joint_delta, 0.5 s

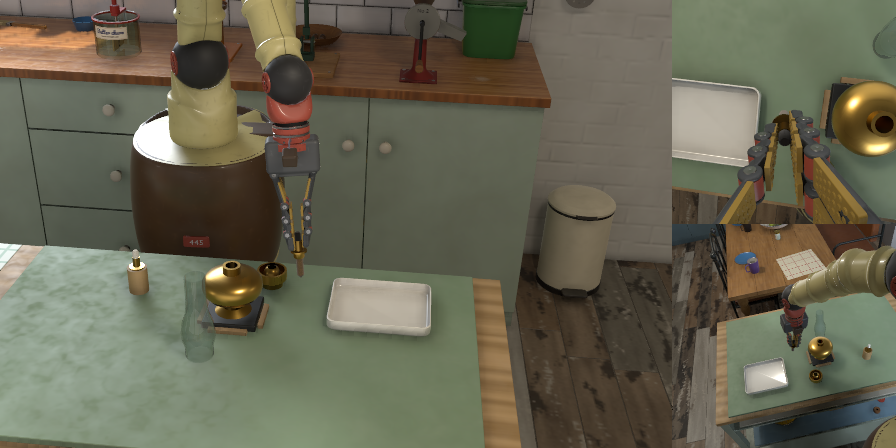R joints -26 9 28 95 0 37 -158, 566 258 182, 16 7 -98, 8 -100 -6, 11. Torso joints 257. Camera 1862 339 914, -88 -1 -48, -2 100 2

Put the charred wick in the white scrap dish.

R407537542492503322500489 T504
